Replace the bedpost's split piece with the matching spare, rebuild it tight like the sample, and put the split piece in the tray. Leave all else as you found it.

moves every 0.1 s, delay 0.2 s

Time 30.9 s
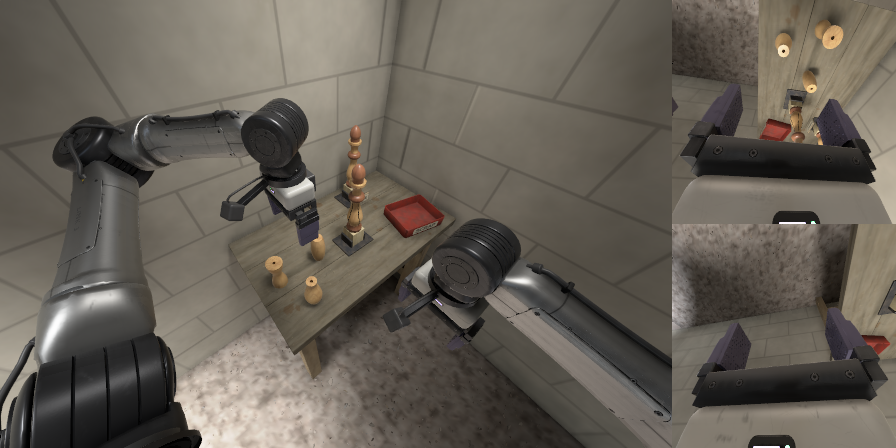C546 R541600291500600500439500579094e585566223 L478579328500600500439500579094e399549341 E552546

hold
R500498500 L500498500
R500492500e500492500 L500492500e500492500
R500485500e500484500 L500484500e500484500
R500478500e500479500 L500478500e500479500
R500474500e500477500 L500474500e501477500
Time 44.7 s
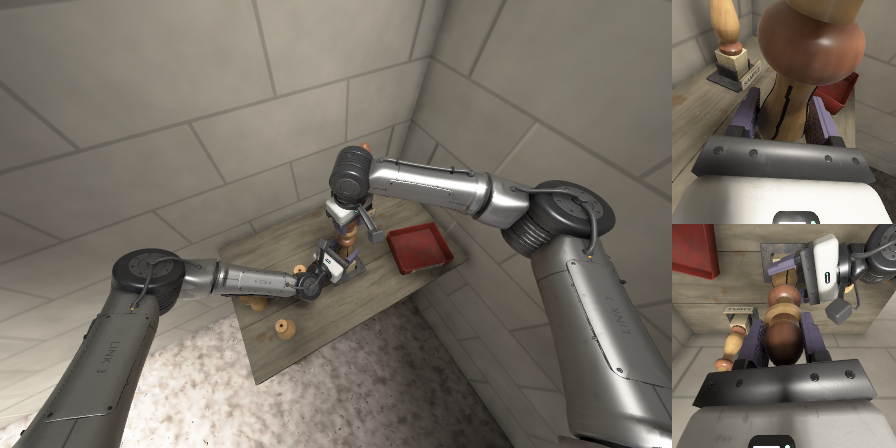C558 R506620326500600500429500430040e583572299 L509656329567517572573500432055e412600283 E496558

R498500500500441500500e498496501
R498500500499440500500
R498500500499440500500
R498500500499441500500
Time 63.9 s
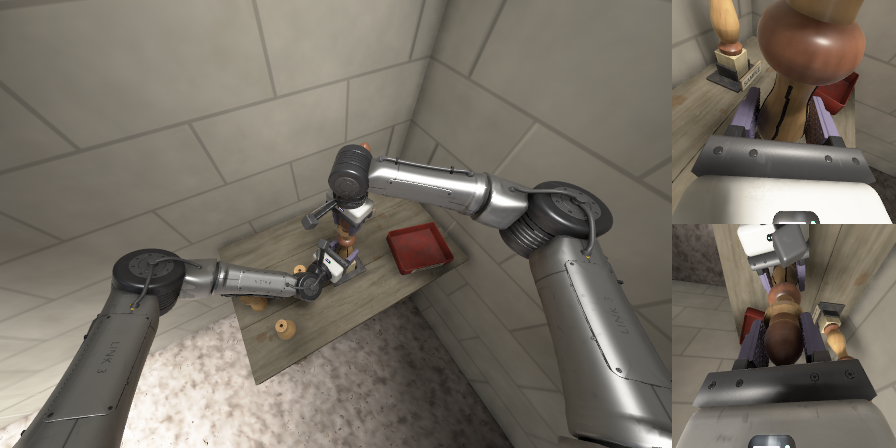C558 R506619326500600500421500561040e583573299 L509655330567517572573500432055e412600283 E496558

R499499501500444500500
R499499501499444500500
R499499501499443500500e500497500
R499499501500443500500
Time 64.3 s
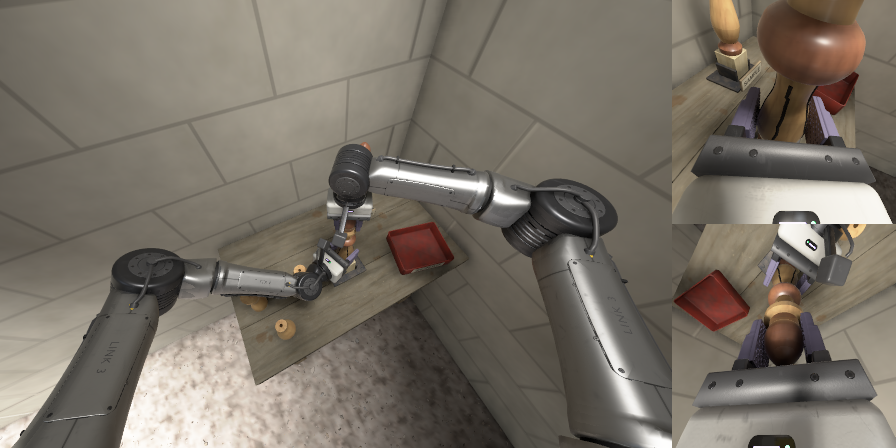C558 R506618326500600500401500484040e583572299 L509655330567517572573500432055e412600283 E496558

R498498501500443500500
R498498501500444500500e500498500
R498498501500444500500
R498498501500444500500
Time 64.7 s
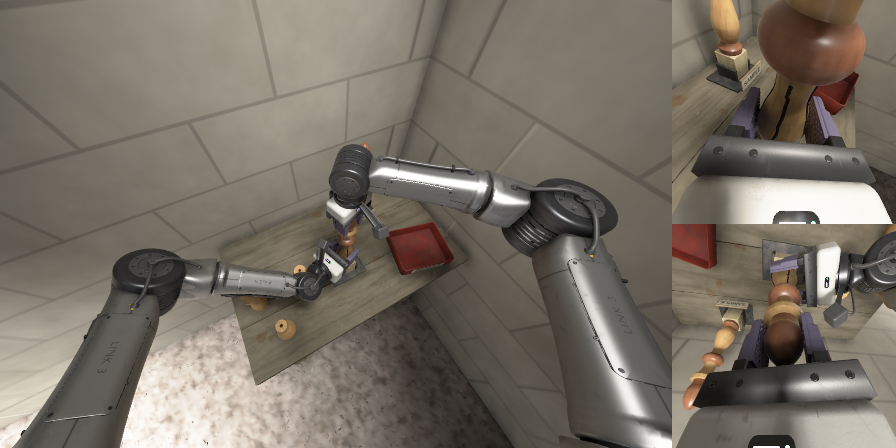C558 R506619326500600500438500422040e583572299 L509655330567517572573500432055e412600283 E496558

R498498500500444501500e501495500
R498498500499444501500
R498497500499443500500
R498497500499443500500
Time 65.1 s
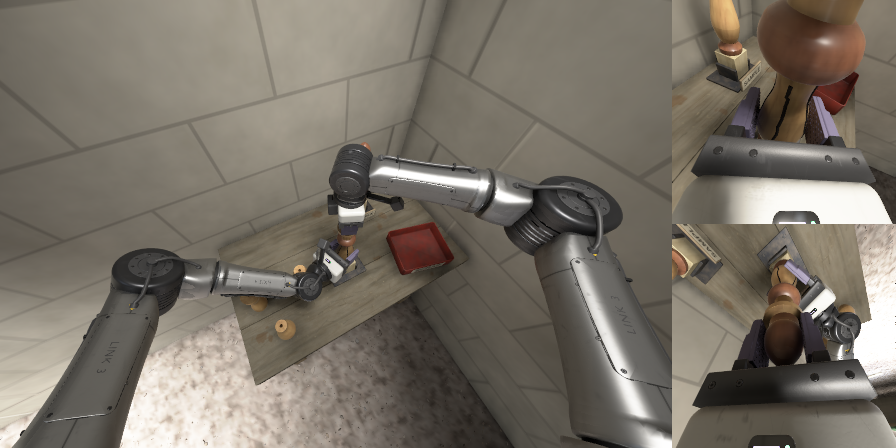C558 R506618326500600500526500403040e583570299 L509655329567517572573500432055e412600283 E496558

R498497500499444500500e500496500
R498497500499444500500
R498497500499444500500
R499497499499444500500
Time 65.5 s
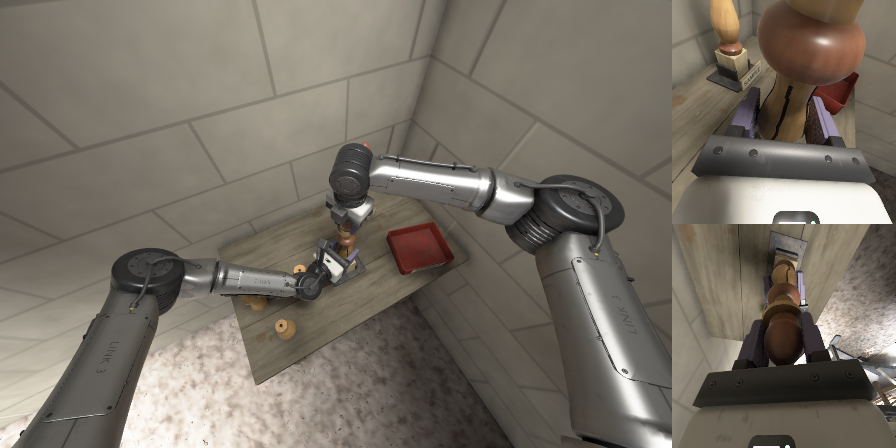C558 R506618327500600501584500446040e583570299 L509655330567517572573500432055e412600284 E496558

R499497499499444499500e500495500
R499496499500444499500
R499496500500444499500
R499496500500444499500
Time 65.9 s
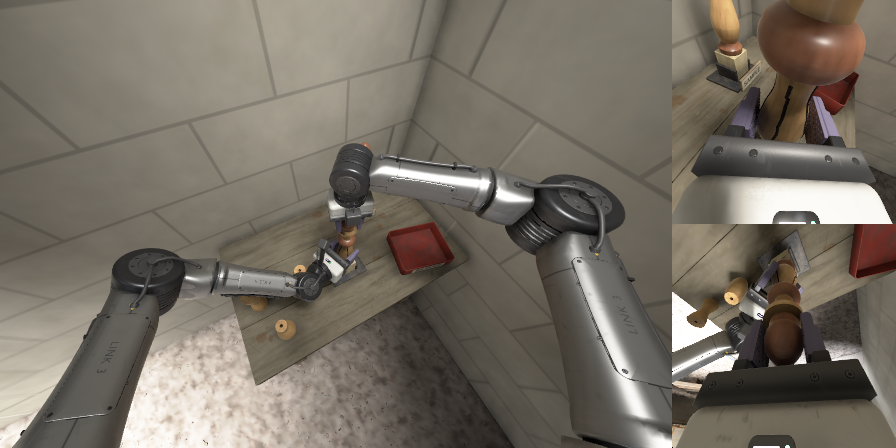C558 R506618326500600500594500535040e583569299 L509655329567517572573500432055e412600283 E496558

R499496500500448499500e500495500
R499496500500467499500
hold
R499496500500498500500
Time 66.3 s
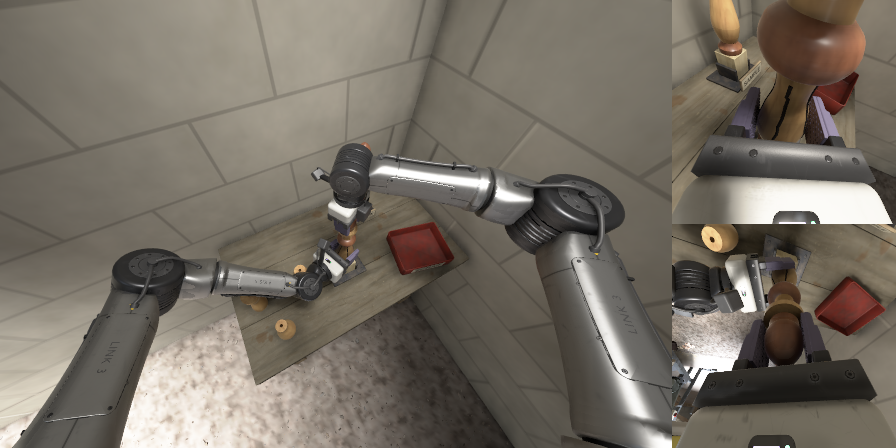C558 R506618326500600500551500586040e583570299 L509655330567517572573500432055e412600283 E496558

hold
hold
R499496500500501500511
hold
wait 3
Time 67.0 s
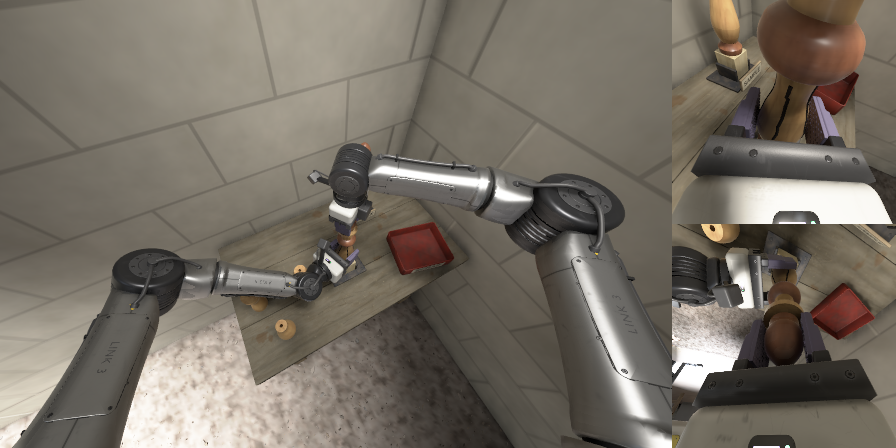C558 R506618326500600500547500588040e583569299 L509655330567517572573500432055e412600283 E496558

R500499500
R500500500500504500500
R500501500500523500500
R500501500500544500500
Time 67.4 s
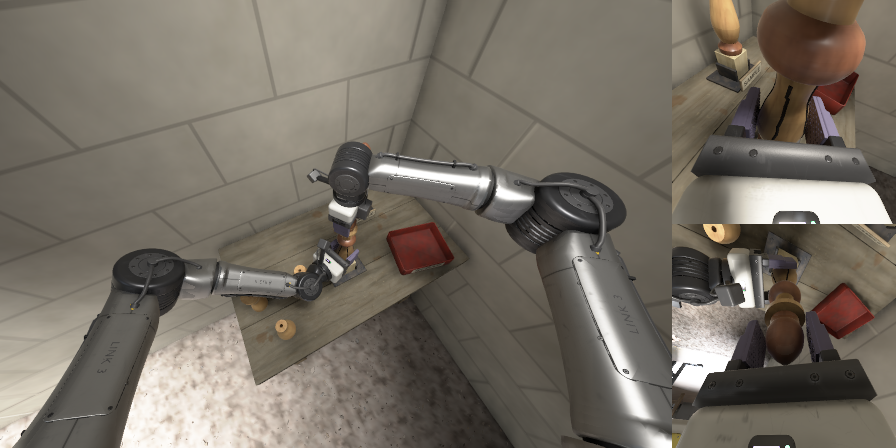C558 R506617326500600500547500588051e583569299 L509655329567517572573500432055e412600283 E496558

R500500500500554500500
R500500500500555500500e500499500
R500501500500555499500
R500501501500555499500
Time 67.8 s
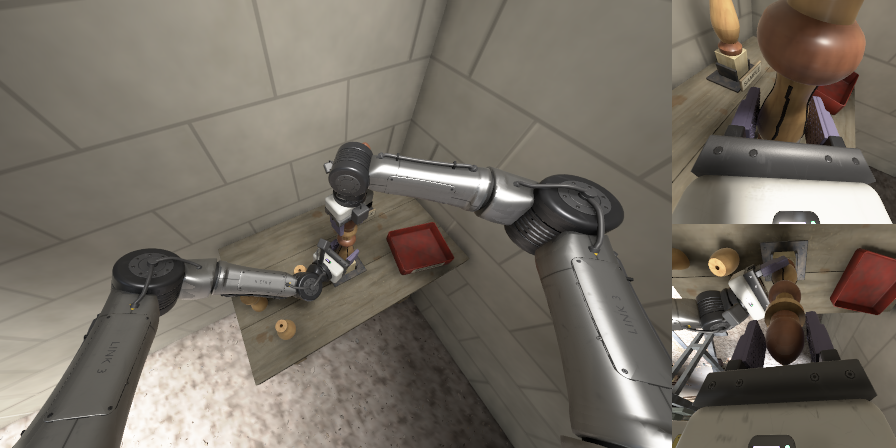C558 R506617326500600500586500550051e583570299 L509655329567517572573500432055e412600283 E496558

R499501500501555500500e501499500
R500500500501556500500
R500499500500556500500
R499499500500555500500
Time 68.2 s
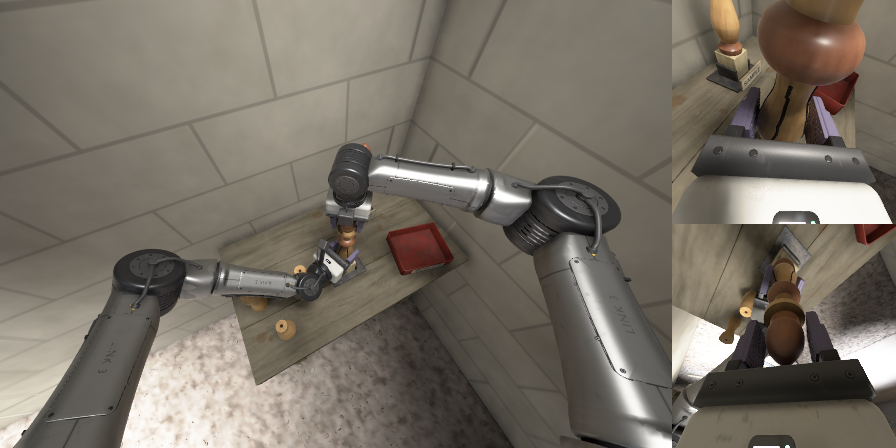C558 R506618326500600500595500470051e583569299 L509655329567517572573500432055e412600283 E496558

R499500500500555500500
R500501500500555500500e500499500
R500501501500556500500
R500500501500556500500
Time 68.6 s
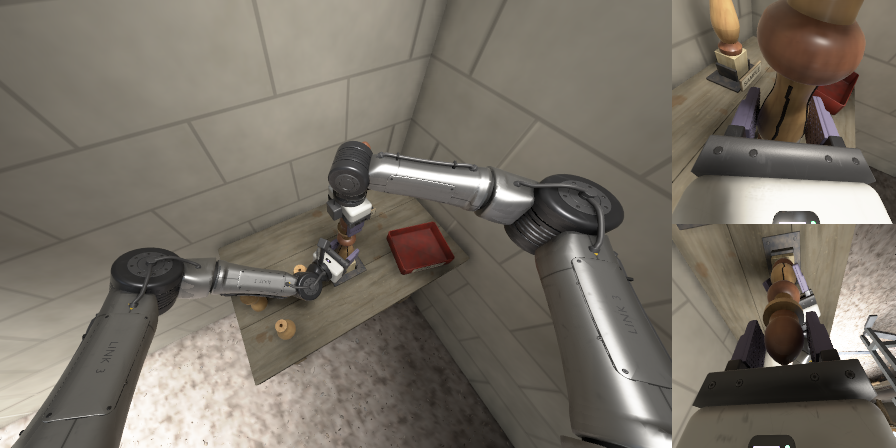C558 R506617326500600500542500409051e583570299 L509655330567517572573500432055e412600284 E496558

R500500500500555500500
R500500500500555500500e500500500
R499500500500555500500
R499500500500556500500
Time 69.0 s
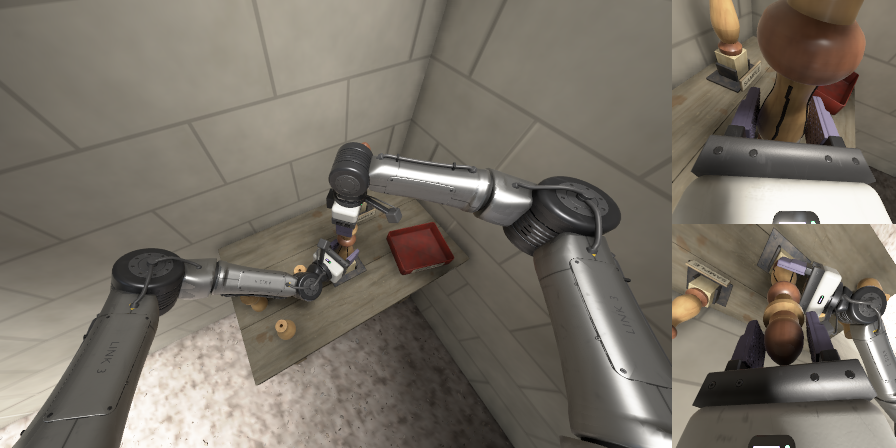C558 R506618326500600500461500408051e583571299 L509655329567517572573500432055e412600283 E496558

R500501500500556500500
R500500500501555500500e500500500
R500500500500555500500
R499500500500555500500
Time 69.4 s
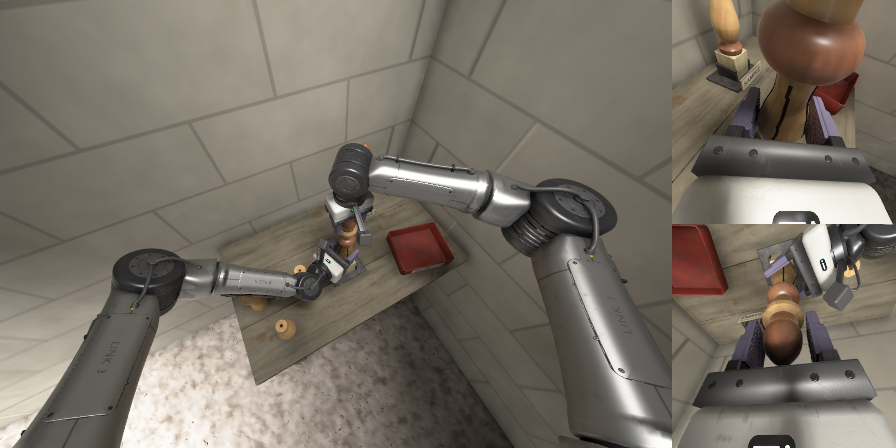C558 R506618326500600500402500478051e583572299 L509655329567517572573500432055e412600283 E496558

R500501500500555500500e500501500
R500500500500552500460
R500500501500532500460
R499500500500511500460
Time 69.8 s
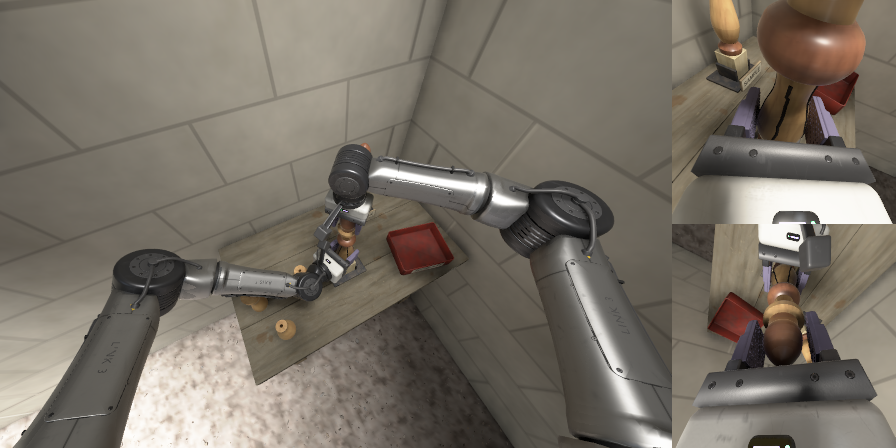C558 R506619326500600500412500548051e583572299 L509656329567517572573500432055e412600283 E496558

R499500500500502500500
R500500500500500500460
R499500501500500500490
R499500501500496500490
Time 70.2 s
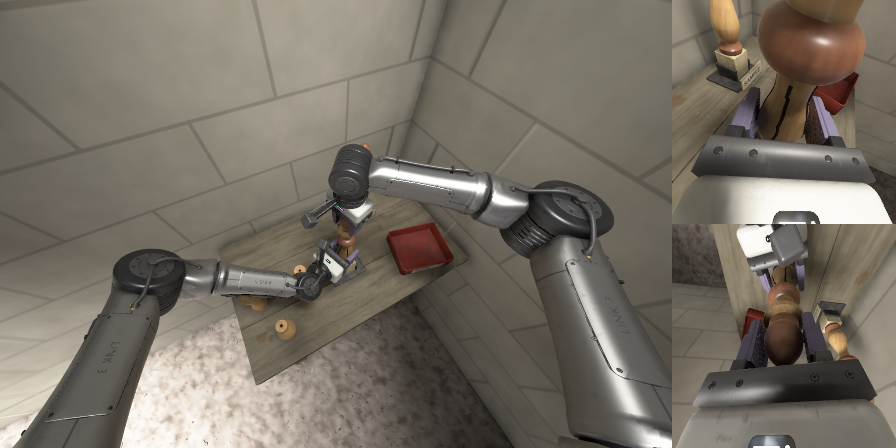C558 R506619326500600500430500571041e583573299 L509656330567517572573500432055e412600283 E496558

R499500501500477500490
R499500501500456500500e501495500
R499499501500446500500
R499499501500444500500
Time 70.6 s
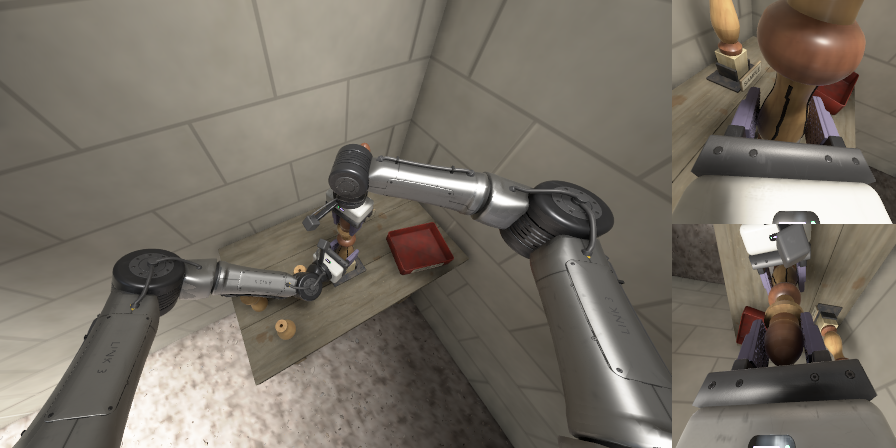C558 R506618326500600500415500553040e583572299 L509655330567517572573500432055e412600283 E496558

R499499501500443500500
R499499501500443500500
R499499501500444500500e500497500
R498499501500444500500
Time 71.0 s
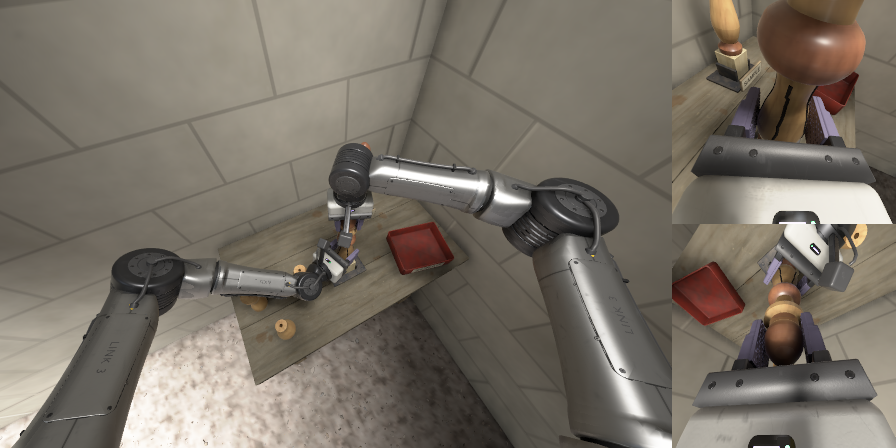C558 R506618326500600500404500473040e583571299 L509655330567517572573500432055e412600283 E496558

R498498501500444500500
R498498501499443500500e500496500
R498498501499443500500
R498498500499444500500
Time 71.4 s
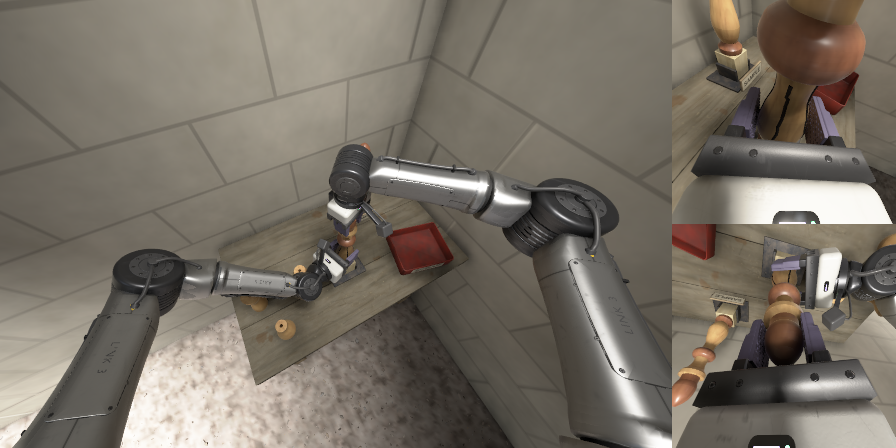C558 R506618326500600500445500416040e583571299 L509656330567517572573500432055e412600283 E496558

R498498500499444500500
R498498500499443500500e500497500
R498497500499443500500
R498497500499443500500
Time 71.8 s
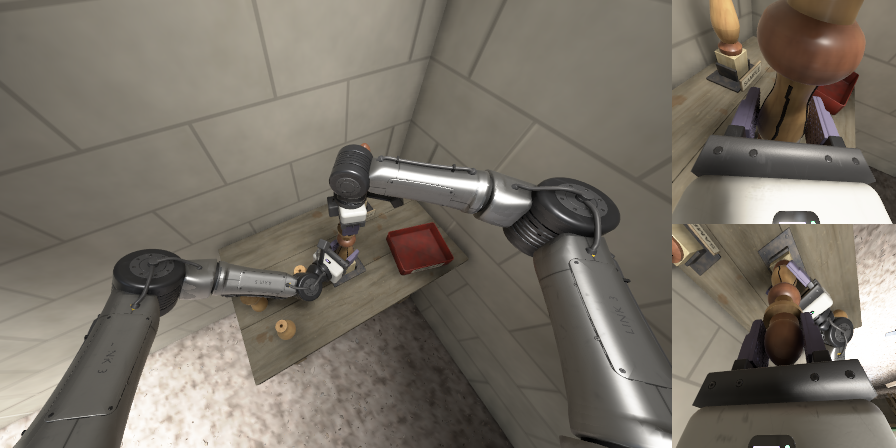C558 R506619326500600501536500407040e583571299 L509656329567517572573500432055e412600283 E496558

R498497499499443500500
R498497499499444500500e498494501
R498497499499444499500
R499497499500444499500
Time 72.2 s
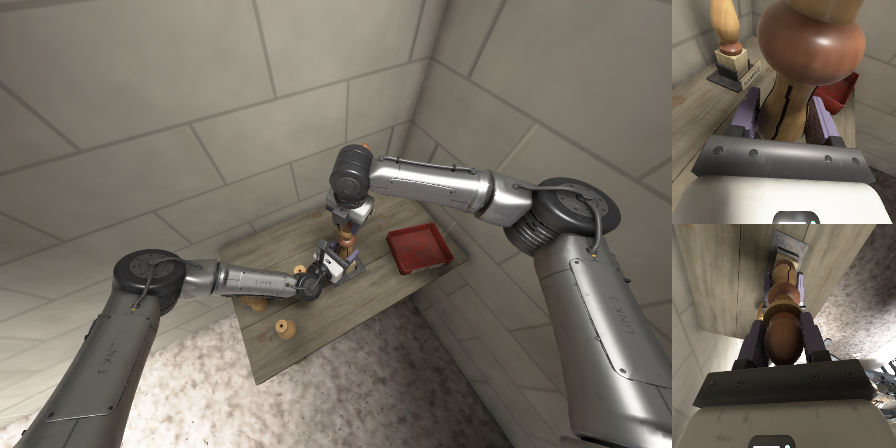C558 R506619327500600500593501464040e583570299 L509656329567517572573500432055e412601283 E496558

R499497499500443499500
R499496499500443499500
R499496499500444500500e500496500
R500498500500448500500e500496500
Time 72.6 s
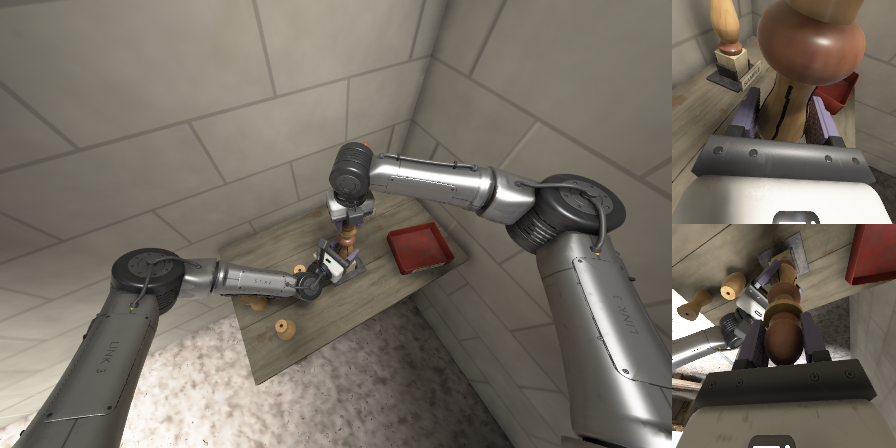C558 R506618327500600500594500535040e583569299 L509655329567517572573500432055e412600283 E496558

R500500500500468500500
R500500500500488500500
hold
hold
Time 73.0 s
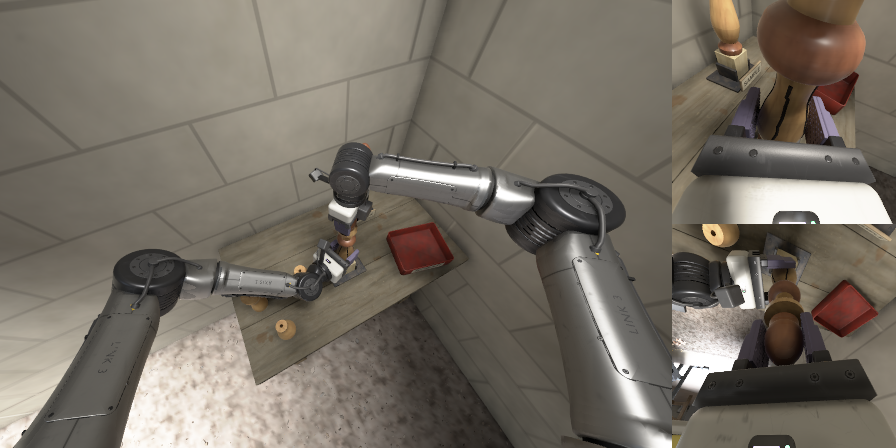C558 R506618326500600500548500588040e583569299 L509656330567517572573500432055e412600283 E496558

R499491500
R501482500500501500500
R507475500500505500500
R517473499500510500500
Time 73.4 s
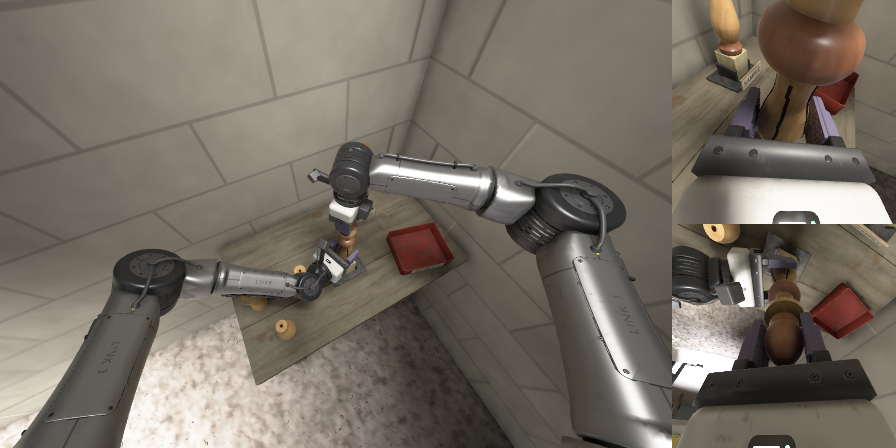C558 R506615326500600500547500588040e583567299 L509656330567517572573500432055e412600283 E496558

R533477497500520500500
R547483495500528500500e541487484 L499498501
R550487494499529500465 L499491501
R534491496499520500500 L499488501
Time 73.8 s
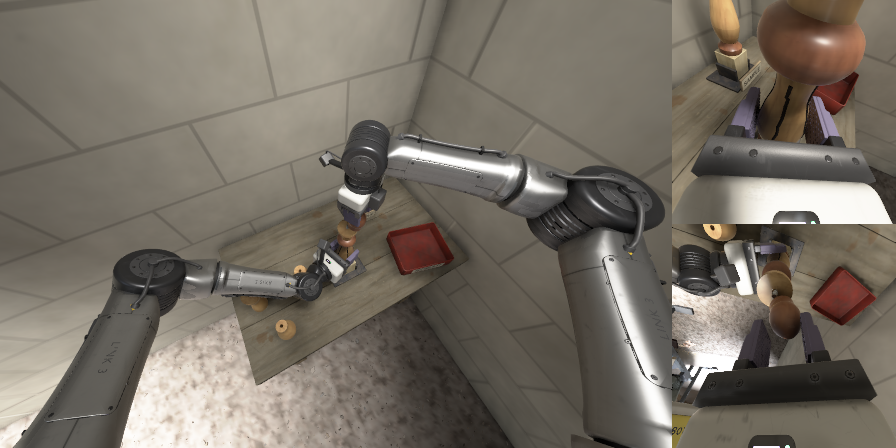C558 R517605325500600500566500575031e596562295 L509656329567518572573500432055e412600283 E496558

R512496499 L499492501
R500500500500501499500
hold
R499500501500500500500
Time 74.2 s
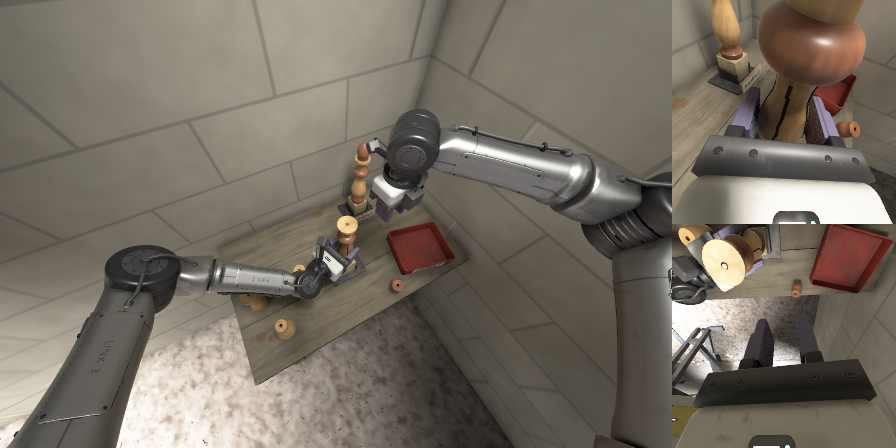C558 R529601324500600500582500558028e603560291 L509652329567518572573500432055e411598284 E496558

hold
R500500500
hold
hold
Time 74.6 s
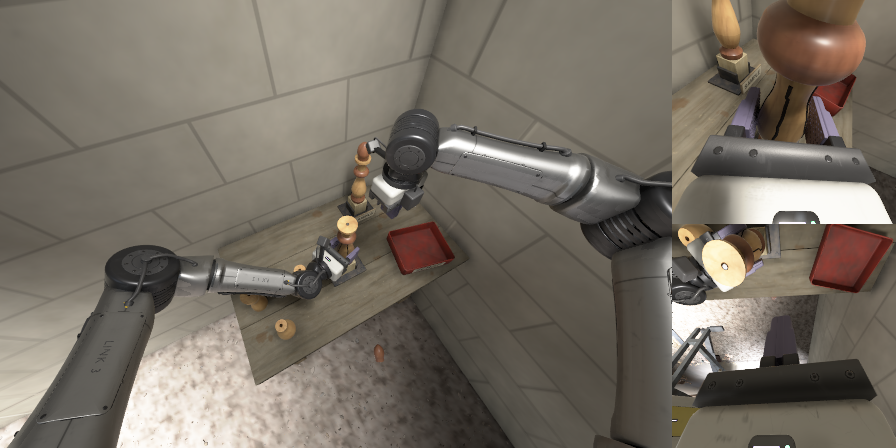C558 R528601324500600500582500558000e603560291 L509652330567518572573500432055e411598284 E496558

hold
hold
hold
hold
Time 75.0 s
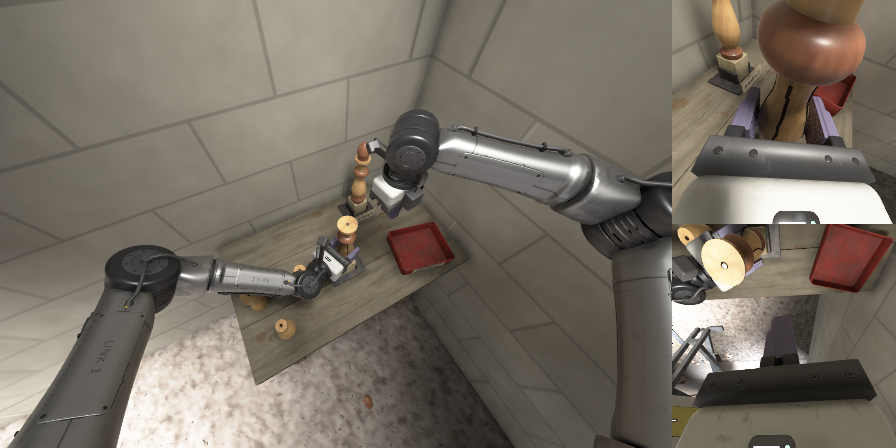C558 R529601324500600500582500558000e603560291 L509652329567518572573500432055e411598284 E496558

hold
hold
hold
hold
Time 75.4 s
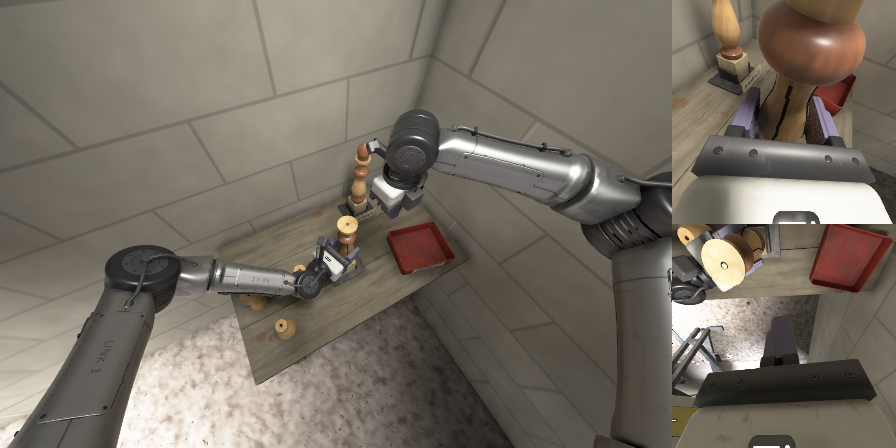C558 R529601324500600500582500558000e603560291 L509652329567518572573500432055e411598284 E496558

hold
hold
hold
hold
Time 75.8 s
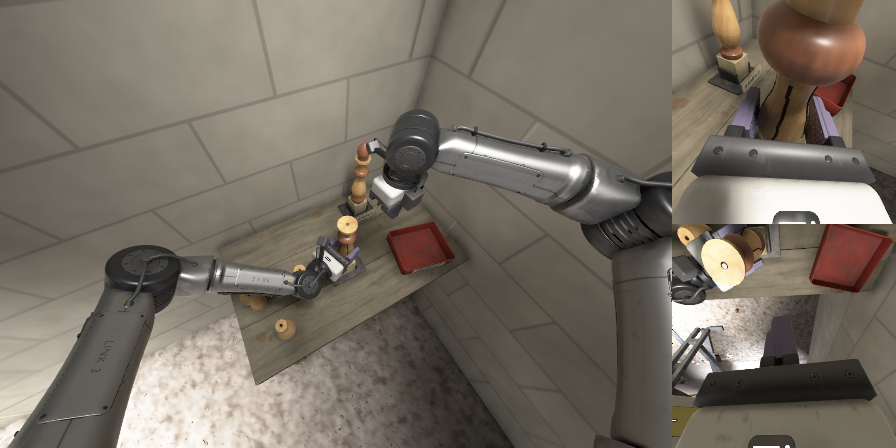C558 R528601324500600500582500558000e603560291 L509652329567518572573500432055e411598284 E496558

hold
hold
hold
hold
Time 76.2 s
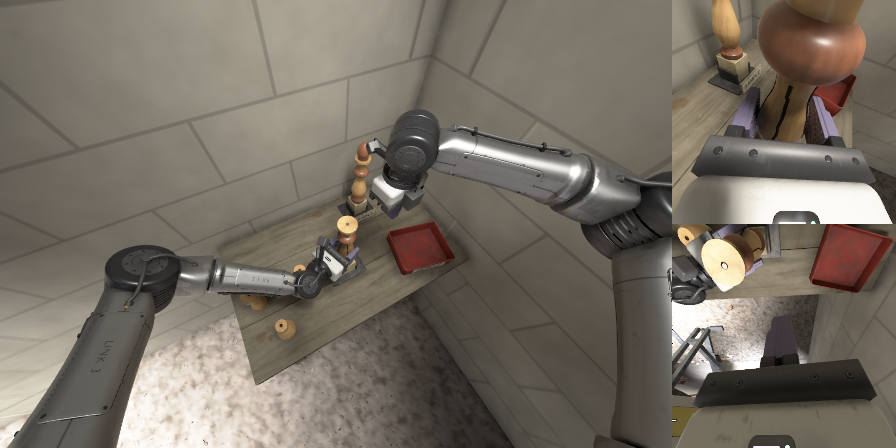C558 R528601324500600500582500558000e603560291 L509652329567518572573500432055e411598284 E496558

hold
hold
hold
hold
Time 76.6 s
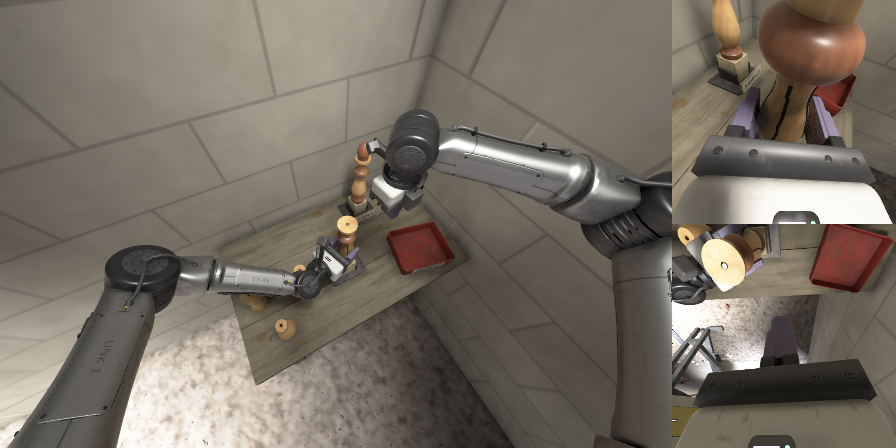C558 R528601324500600500582500558000e603560291 L509652329567518572573500432055e411598284 E496558

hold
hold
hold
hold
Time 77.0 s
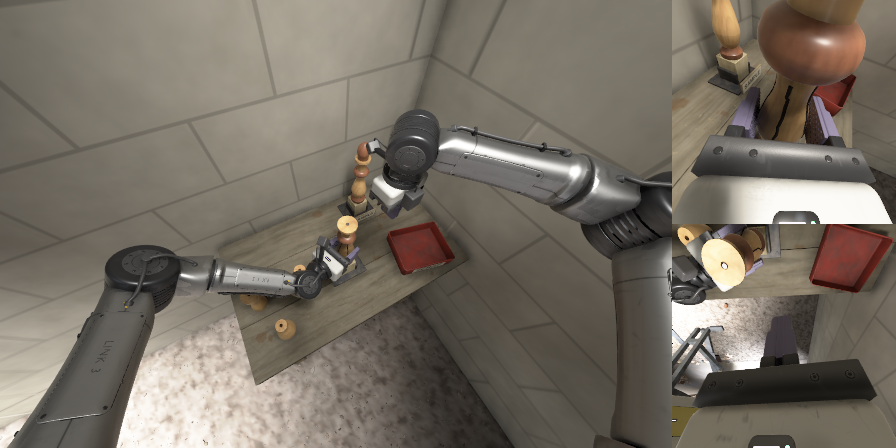C558 R528601324500600500582500558000e603560291 L509652329567518572573500432055e411598284 E496558

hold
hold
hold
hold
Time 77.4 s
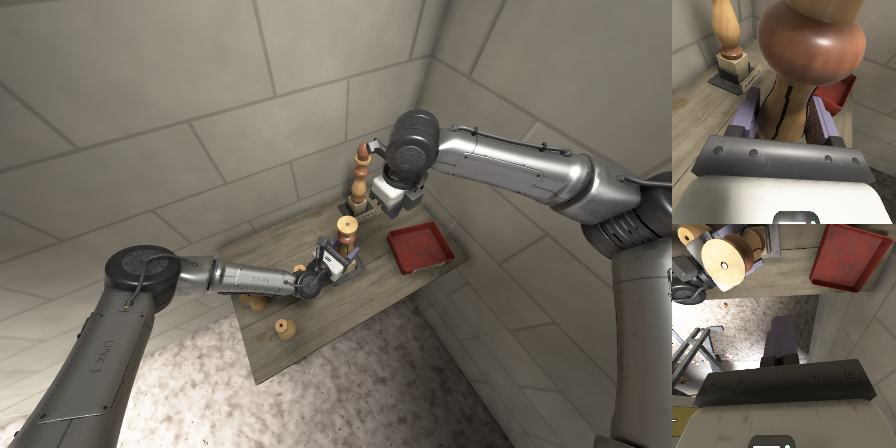C558 R528601324500600500582500558000e603560291 L509652329567518572573500432055e411598284 E496558

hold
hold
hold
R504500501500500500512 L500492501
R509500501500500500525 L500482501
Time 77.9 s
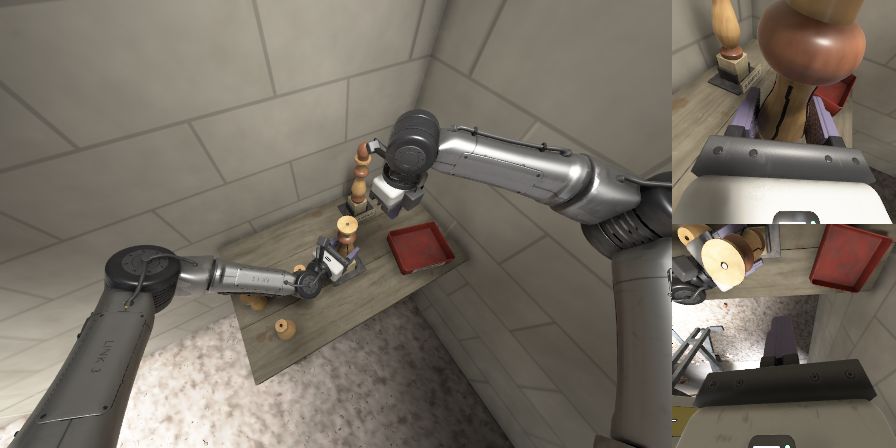C558 R528601324500600500582500558000e603560291 L509652329567518572573500432055e411598284 E496558

R513500501 L500469501
R513500501500500500538 L500460501
R513499501 L500454501e492464506
R513499501500500500539 L499452501e495460506
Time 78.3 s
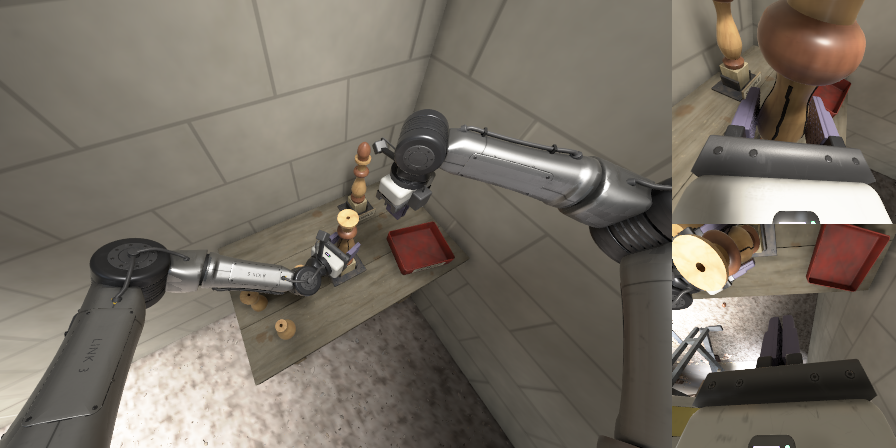C558 R533601324500600500582500558012e607560289 L509640330567518572573500432055e409590286 E496558

R513500501 L500450501
R513500501500500500533 L500451501
R513500500 L500453500
R514500500500500500527 L500457501
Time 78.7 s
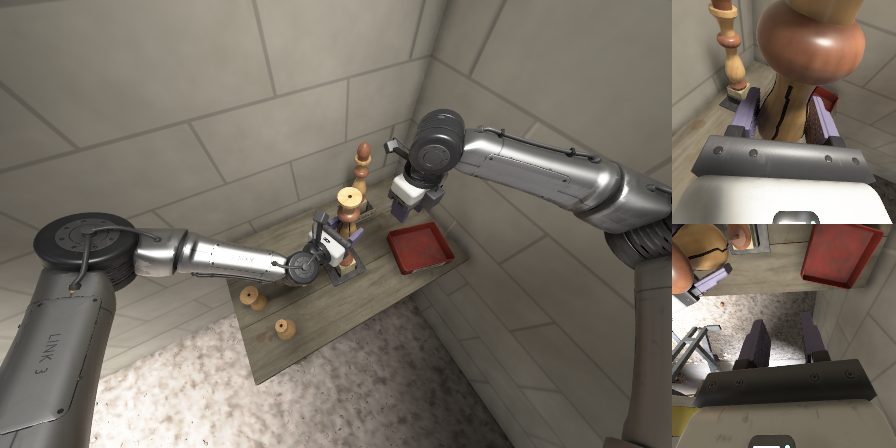C558 R539601324500600500582500558044e610561287 L509622329567518572573500432055e407577287 E496558

R513500501 L500467501
R511500501 L500477500
R506500500 L500488500e500488499
R502500500 L500496500e501493500
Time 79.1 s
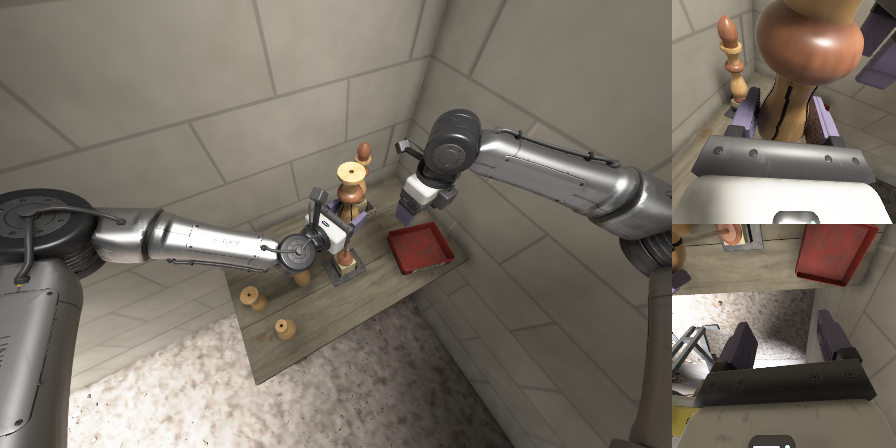C558 R545601324500600500582500558075e615561283 L509604330567518572573500432055e405561287 E496558

hold
hold
hold
hold
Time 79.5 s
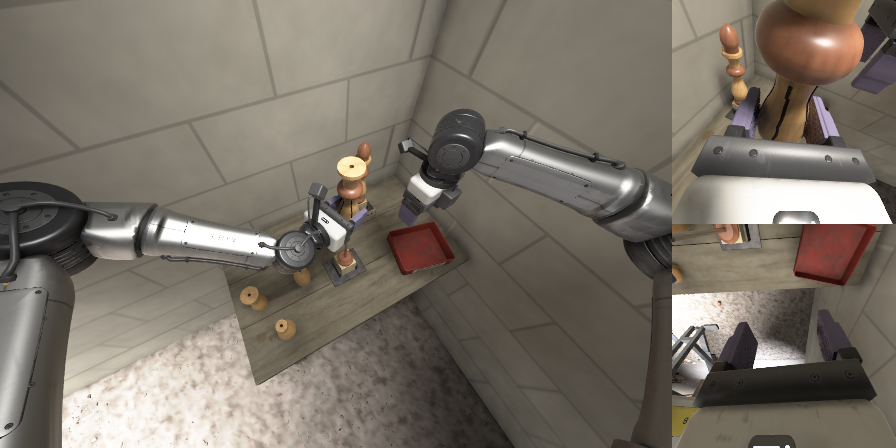C558 R545601324500600500582500558075e616562283 L509603330567518572573500432055e405559287 E496558

L502500493
L503500484500499500500
L505502473500497500500
L506507467500496500500
L506520468500495500500
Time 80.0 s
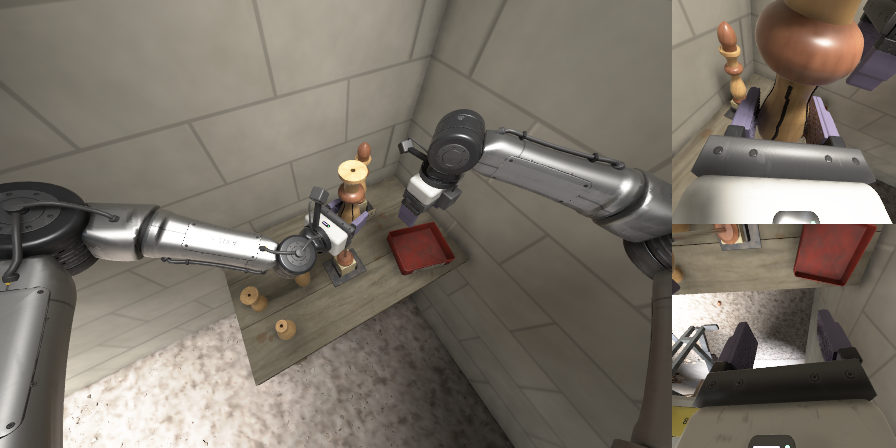C558 R545601324500600500582500558075e616562283 L510604326567517572574500432055e406560287 E496558

Re500501500 L505534473500494500500e518531507
L503544479500493500500e520540506
Re500497500 L503549483500492500500e520548503
L502552484500492500500e520551499
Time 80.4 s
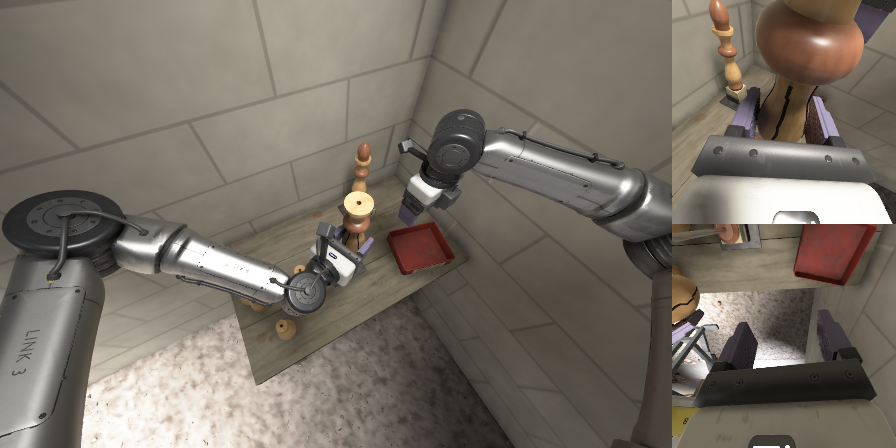C558 R545601324500600500582500558075e616562283 L512612313561518577579500438055e411568289 E496558

L502552484500492500500e520548496
R500500500 L501553485500492500500e520548493
L501553486500492500500e519547490
L501553489500493500500e517544487
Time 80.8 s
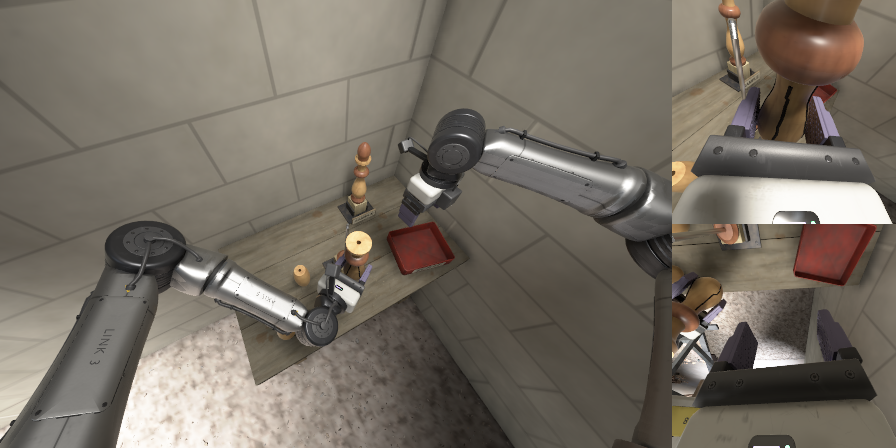C558 R545601324500600500582500558075e616561283 L513634306551517584585500448055e420589289 E496558

L501553493500494500500e510547481
L500552495500495500500e505547477
L499549495499496500500e506539478
L500539497e503530480
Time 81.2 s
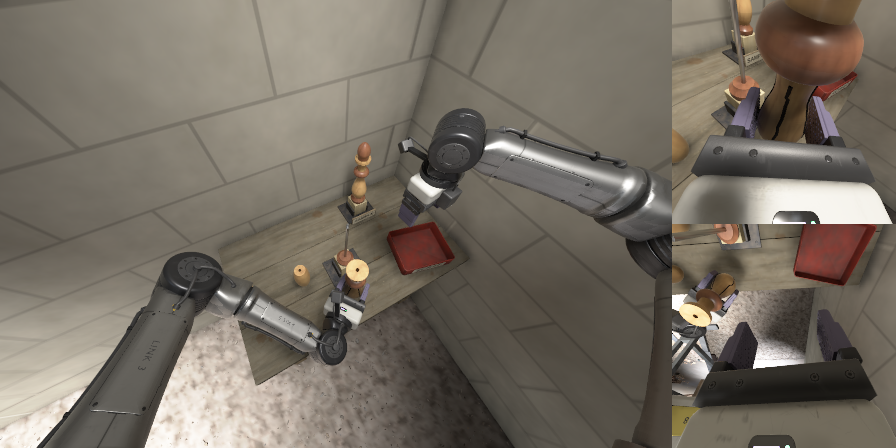C558 R545601324500600500582500558075e615561283 L513657301542517589591500458055e427609283 E496558

L500530499e500525482
L499522500e500517487
L499516499
L500508500
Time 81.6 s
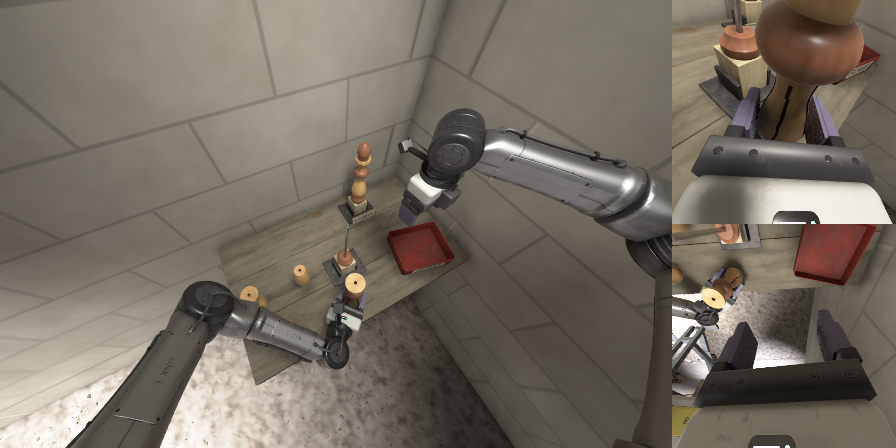C558 R545601324500600500582500558075e615561283 L513675300538517591592500461055e428624274 E496558

hold
L500500501500500500500
hold
L500500500500500500519
hold
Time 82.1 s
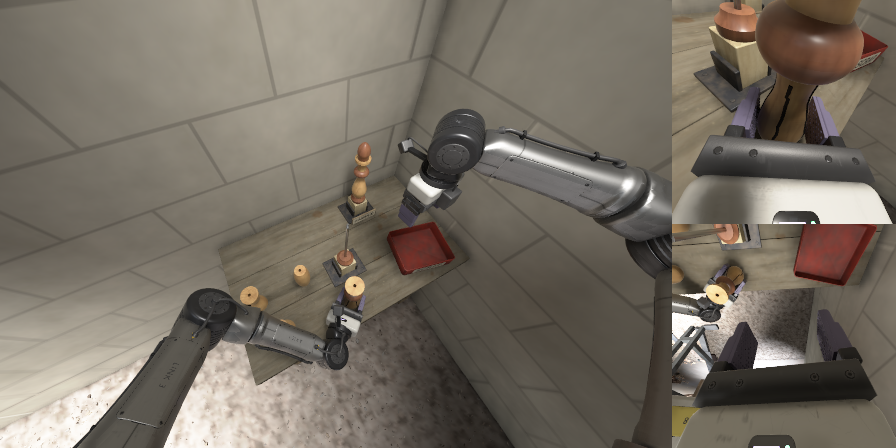C558 R545601324500600500582500558075e616561283 L513680299538517591592500461055e429627272 E496558

hold
hold
hold
hold
hold
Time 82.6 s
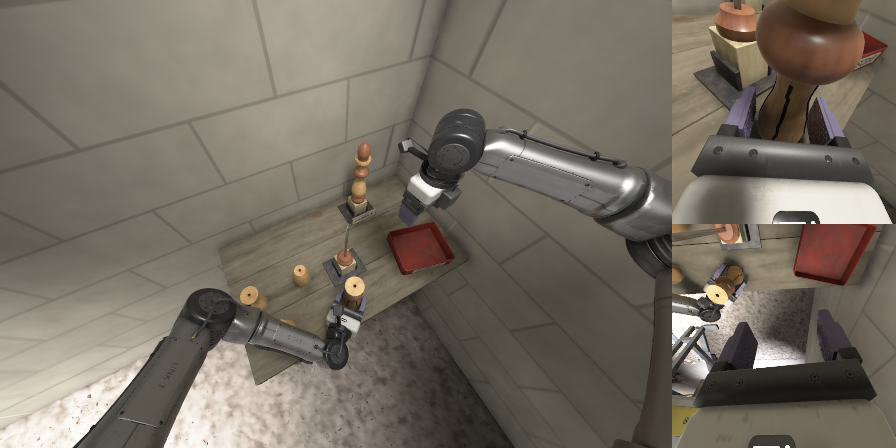C558 R545601324500600500582500558075e616561283 L513680299538517591592500461072e429627272 E496558

hold
L500500499
L498499494
L494498486
L489497475
L484496465500499500500e479514482
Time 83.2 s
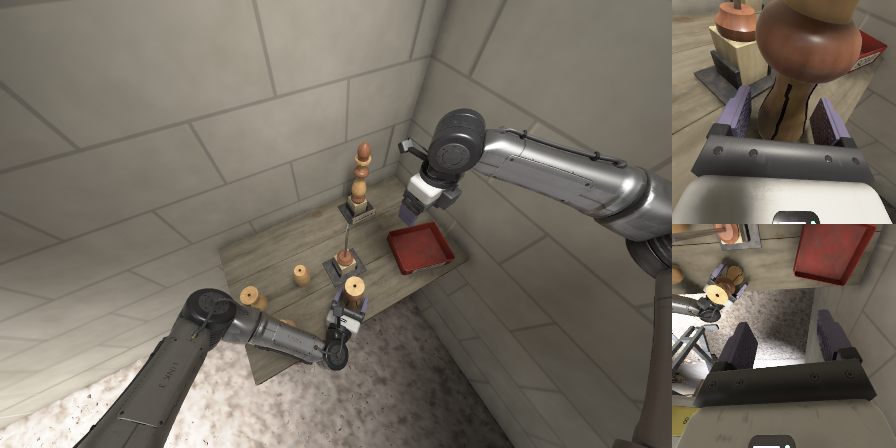C558 R545601324500600500582500558075e616561283 L513680298539517591592500461074e428627272 E496558

L478494458500494500500e477520475
L470492455500488500503e477525466
L462491458501481500500e472533449
L453491464501474500504e469538431
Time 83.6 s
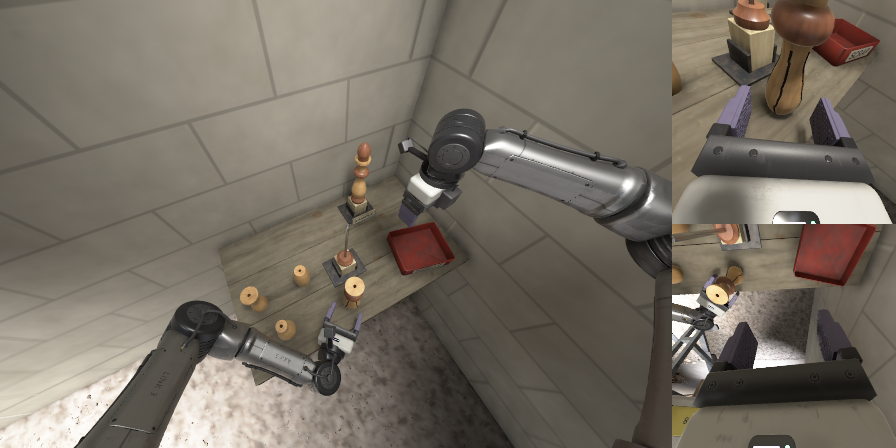C558 R545601324500600500582500558075e616561283 L506678284535518592593500464074e421632265 E496558

L446491469500470500500e470533424
L443490474500470500500e473524424
L448491480501475501500e478514435
L457493484501481501500e482506449
